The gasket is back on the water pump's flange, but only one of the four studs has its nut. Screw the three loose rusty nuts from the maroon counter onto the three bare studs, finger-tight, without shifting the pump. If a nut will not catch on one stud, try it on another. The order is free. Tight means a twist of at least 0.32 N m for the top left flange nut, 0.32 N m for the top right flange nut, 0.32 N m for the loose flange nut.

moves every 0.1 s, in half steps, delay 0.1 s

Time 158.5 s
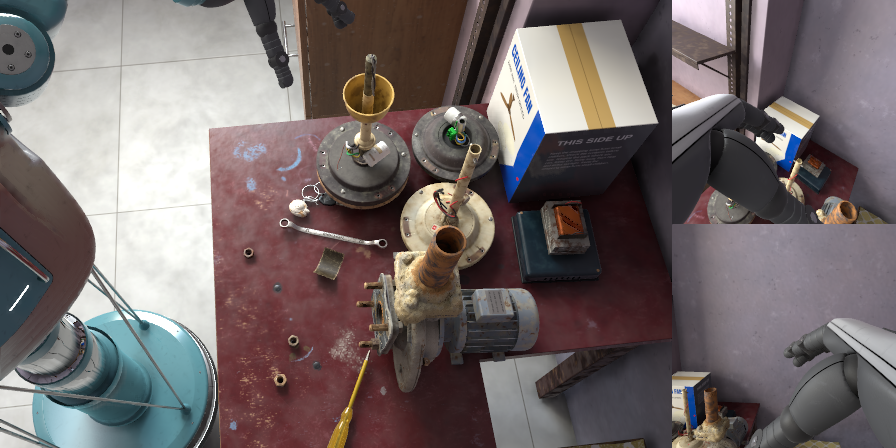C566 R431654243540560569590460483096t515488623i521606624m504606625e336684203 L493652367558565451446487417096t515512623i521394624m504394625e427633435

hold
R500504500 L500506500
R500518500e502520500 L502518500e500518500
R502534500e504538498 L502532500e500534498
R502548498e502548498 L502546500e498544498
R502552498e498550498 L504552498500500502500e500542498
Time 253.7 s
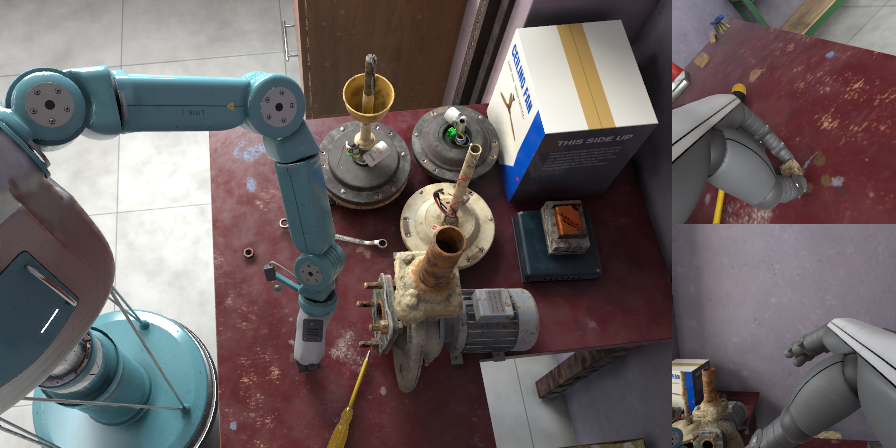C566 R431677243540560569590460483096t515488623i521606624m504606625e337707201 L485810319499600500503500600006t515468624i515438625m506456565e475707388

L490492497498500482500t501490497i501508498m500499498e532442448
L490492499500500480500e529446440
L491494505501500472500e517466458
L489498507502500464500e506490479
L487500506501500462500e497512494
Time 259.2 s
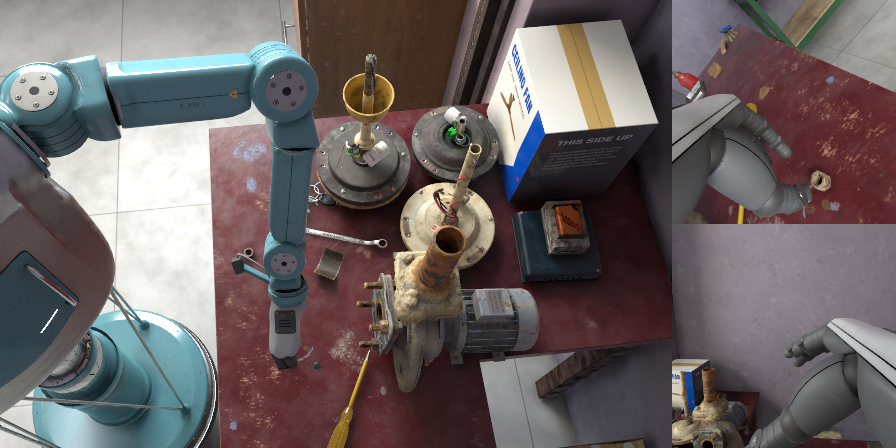C566 R431677243540560569590460483096t515488623i521606624m504606625e337708201 L478799319502600500499500600020t515478624i516429625m506457575e480693386

hold
hold
hold
hold
L493498495496502502500
L486498486495504505500
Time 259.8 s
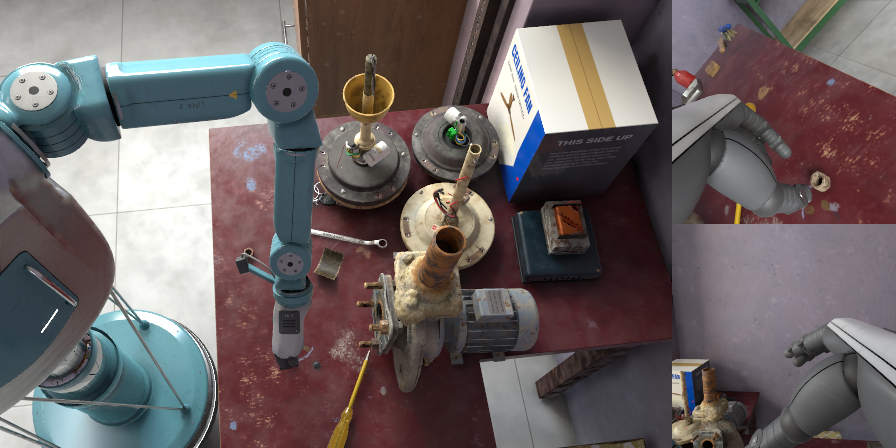C566 R431677243540560569590460483096t515488623i521606624m504606625e337707201 L477799318500600499500501600020t515478624i516429625m506457575e480693386

L477496477491506507500
L468494468489508509500
L462490464487510510500
L457488463485512510500
L458488467485512512500e484540518
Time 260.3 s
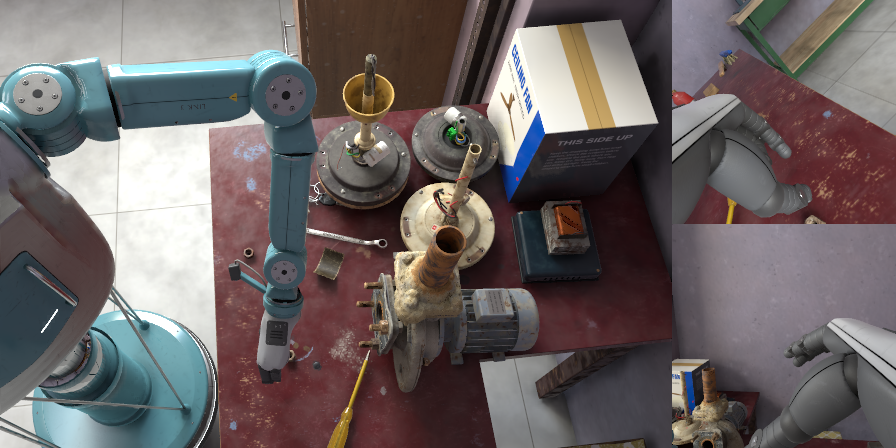C566 R431677243540560569590460483096t515488623i521606624m504606625e337707201 L469797310491599489508511599020t515478624i516429625m506457575e478699386

L462488472487510512500e481542522
L470490481491510509500e479542525
L480494488495508505500e477540525
L492498497498506502500e475536527
L503502508502502498500e475532527
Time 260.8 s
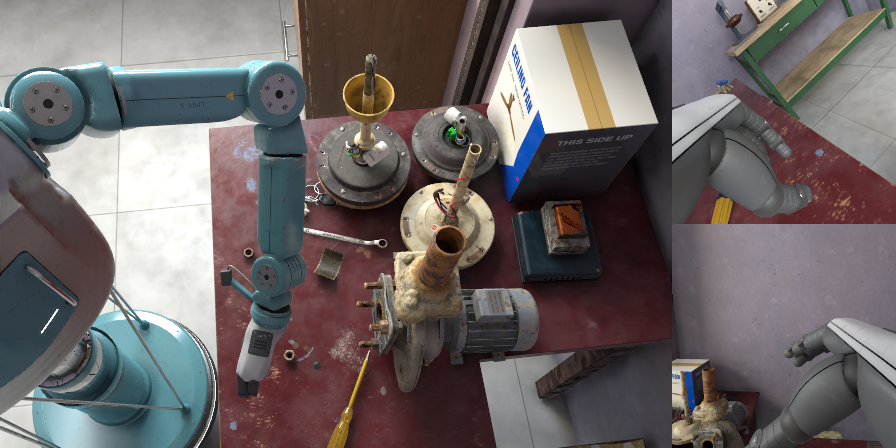C566 R431677243540560569590460483096t515488623i521606624m504606625e337707201 L461794305484597484515519597020t515478624i516429625m506457575e473709392

L516506516505498493500e475528529
L527508523509494491500e475524529
L536510528511492491500e477518527
L542512531513490488500e479514525
L544512533513488488500e481512522
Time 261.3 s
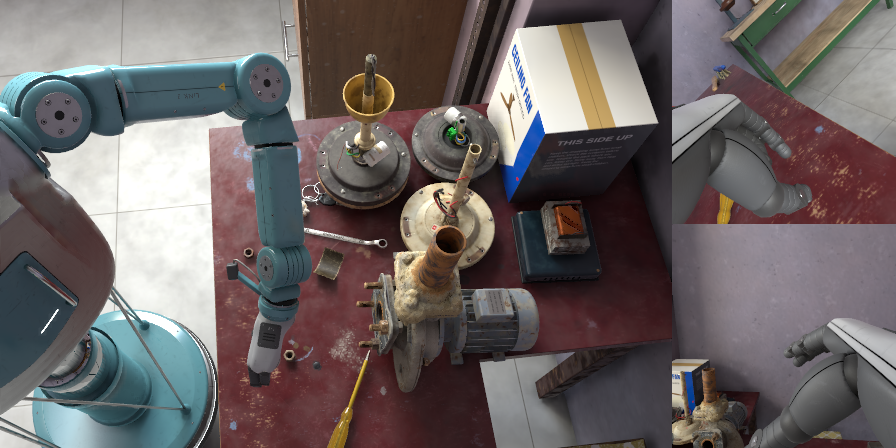C566 R431677243540560569590460483096t515488623i521606624m504606625e337708201 L469797312492599492510509599020t515478624i516429625m506457575e466715400

L540510531513488488500e482508520
L534506528511490489500e486504516
L525504521507492491500e491502511
L516502512503494496500e495502507
L507502505
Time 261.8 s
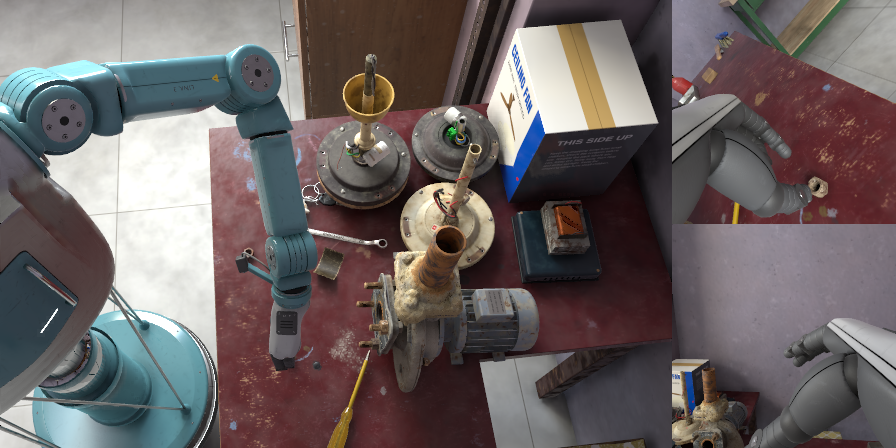C566 R431677243540560569590460483096t515488623i521606624m504606625e337708201 L477799319500600500502500600020t515478624i516429625m506457575e463716403

hold
hold
hold
L500512498502502500500
L500524498
L500530500500504500500
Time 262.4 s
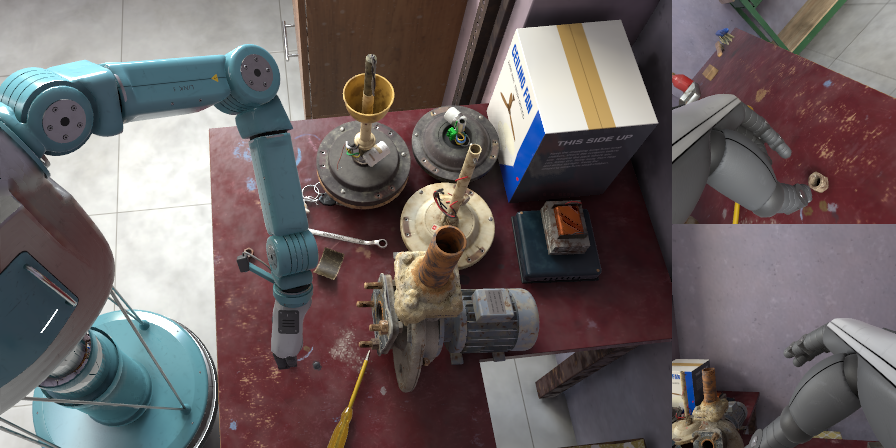C566 R431677243540560569590460483096t515488623i521606624m504606625e337707201 L477801319500600500502500600020t515478624i516429625m506457575e463718402

L498532500
L498532500500502500500
L500532502
L500528500
L500522500
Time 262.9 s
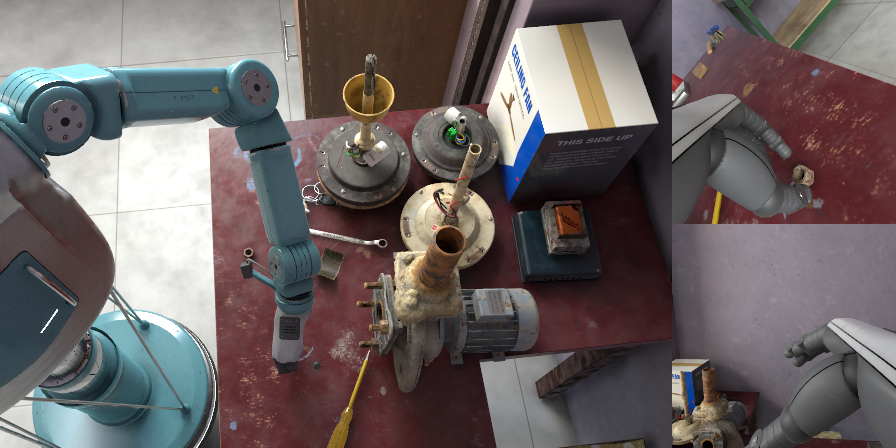C566 R431677243540560569590460483096t515488623i521606624m504606625e337707201 L477809319500600500504500600020t515478624i516429625m506457575e462722399

L500514500
L500508500
L500504500
hold
hold
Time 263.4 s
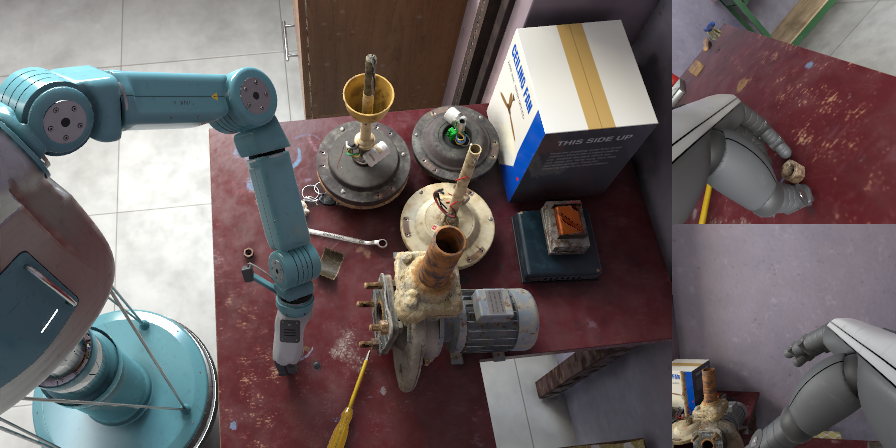C566 R431677243540560569590460483096t515488623i521606624m504606625e337707201 L477812319500600500504500600020t515478624i516429625m506457575e461723398

Lt500497500i499502500
Lt500492500i499507500
Lt500488500i500511500
Lt500489500i501512500
Lt501497499i501504499m500500499
Lt501492497i501508497m500500497
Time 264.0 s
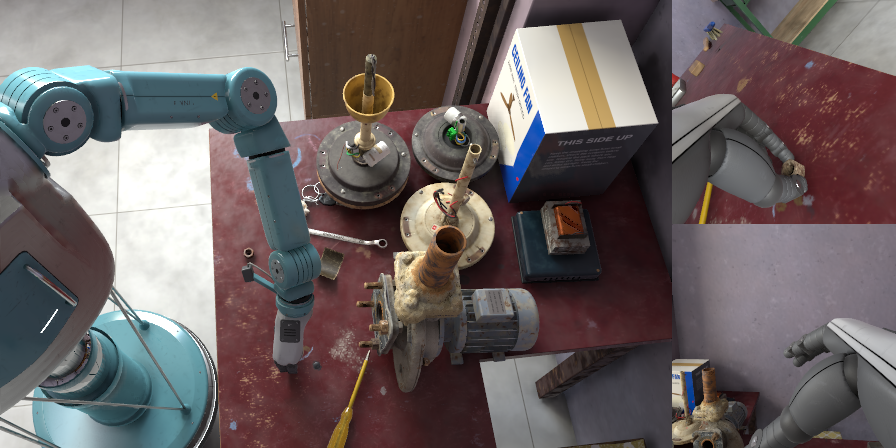C566 R431677243540560569590460483096t515488623i521606624m504606625e337707201 L477812319500600500504500600007t515468625i515437626m506457574e461723398

Lt501486495i502513495
Lt501485495i502513495m500500497
Li502513496m500500497
Lm500500497
Lm500500497
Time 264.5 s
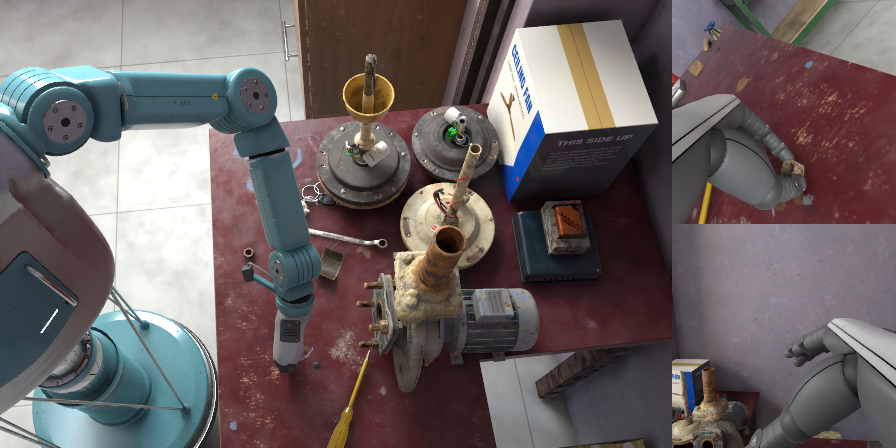C566 R431677243540560569590460483096t515488623i521606624m504606625e337707201 L477812319500600500504500600005t515467624i516438625m506456570e461723398

Lm500500497
hold
L500498500m500500497
L500492500
L500480502500500498500m500500497
L501462506501500494500
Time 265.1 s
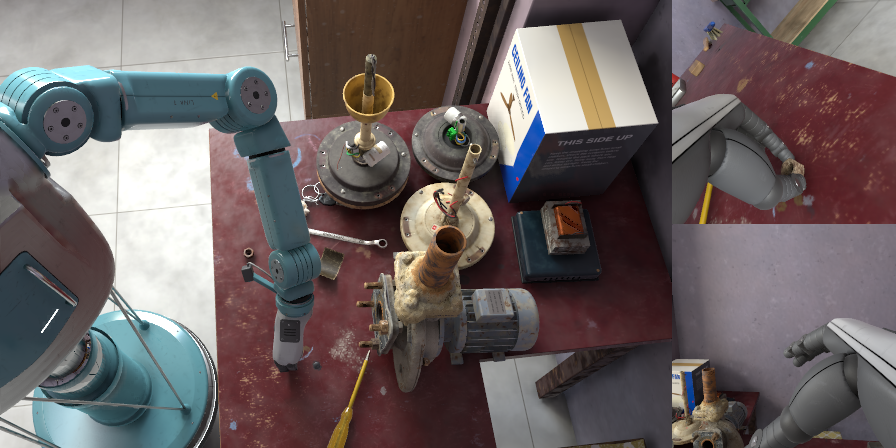C566 R431677243540560569590460483096t515488623i521606624m504606625e337707201 L477811319500600500504500600005t515467623i516438625m506456566e462722399

L500448514500500486500
L501442524501500476500t502487496m500499498
L502444530502500468500
L504450532504500463500
L506454532501500462500
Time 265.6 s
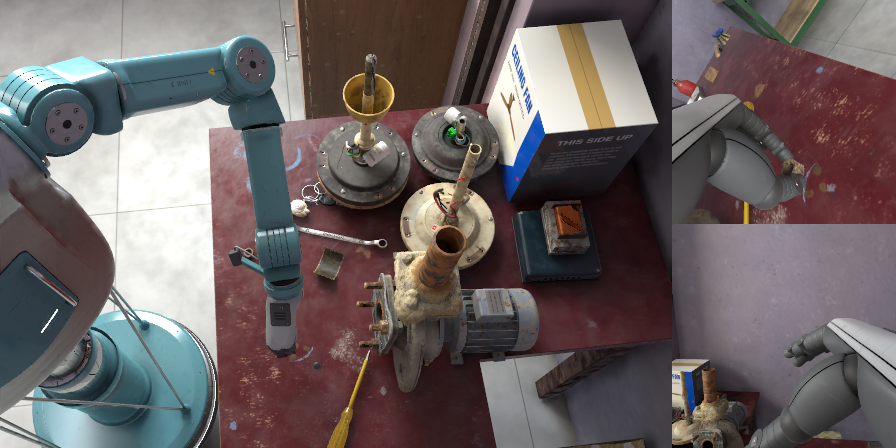C566 R431677243540560569590460483096t515488623i521606624m504606625e337708201 L478797325520598502504497600005t515467624i516438625m506455563e459713411

L508460529501500462500
L509464527503500461500
L511468525503500459500
L513470525501502460500
L515472522501502462500
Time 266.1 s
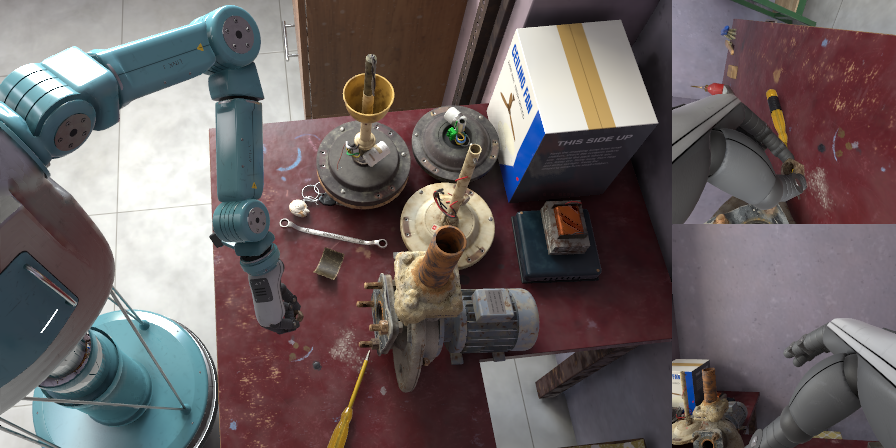C566 R431677243540560569590460483096t515488623i521606624m504606625e337708201 L482786332553584504502494600005t515467624i516438625m506455562e454709419

L515476520503500461500
L516482518503500459500
L518484516501500460500
L520488514501500462500
L522492514503500461500
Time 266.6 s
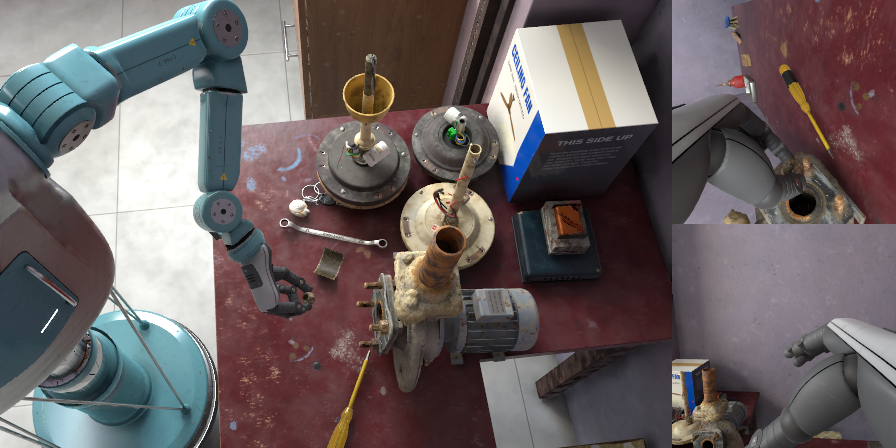C566 R431677243540560569590460483096t515488623i521606624m504606625e337707201 L487780337580560505500492600005t515467624i516438625m506455562e448711422

L522496512503500461500
L523496509503500459500
L525500507501500460500
L527502505501500462500
L523504503502500470500
